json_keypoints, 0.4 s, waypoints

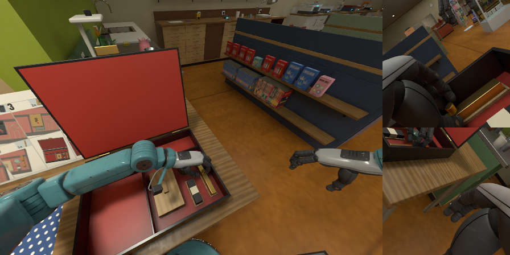R 302 -379 923, 0 0 -100, 77 63 0, 80, tips 15 -1 125, 21 94 125, 4 94 126. L 383 -68 841, -5 -39 -92, -24 90 -37, 21, tips 15 -28 124, 22 -64 125, 3 -64 125. Base. Head -6 46. Camera 177 -8 1294, 69 -7 -72, -10 -100 0
{"right": {"points": [301.7, -378.5, 1042.8, 263.2, -410.4, 922.8, 340.5, -346.9, 922.8], "thumb": [15.0, -0.7, 124.7], "index": [21.2, 94.2, 125.5], "middle": [3.9, 94.4, 125.5]}, "left": {"points": [389.8, -20.6, 951.3, 378.1, -49.1, 833.5, 388.3, -86.2, 848.7], "thumb": [14.6, -27.8, 124.1], "index": [21.5, -64.1, 125.1], "middle": [2.8, -64.4, 125.0]}, "base": [0.0, 0.0, 0.000], "head": [-0.100, 0.800]}

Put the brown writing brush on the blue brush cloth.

{"right": {"points": [301.7, -378.6, 1042.8, 263.1, -410.6, 922.9, 340.3, -347.1, 922.8], "thumb": [14.9, -1.0, 124.1], "middle": [3.7, 94.1, 125.6]}, "left": {"points": [387.3, -12.0, 985.8, 375.5, -39.8, 867.8, 385.6, -77.7, 883.2], "thumb": [14.4, -27.7, 124.3], "index": [21.5, -64.7, 125.0], "middle": [2.8, -66.3, 125.5]}, "base": [-0.2, 0.6, 0.000], "head": [-0.097, 0.799]}
